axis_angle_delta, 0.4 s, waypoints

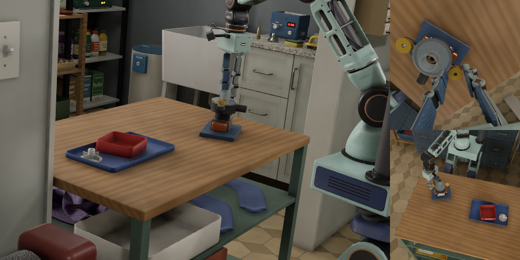R 557 -30 1016, 0 0 -100, 97 -26 0, 34. Base. Camera -704 1561 1469, 63 -72 -28, -73 -67 10

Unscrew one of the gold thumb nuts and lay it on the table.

position: 0.0 -0.1 0.0; rotation: 0.00 0.00 -1.00 45.9
base: 0.0 0.0 0.0
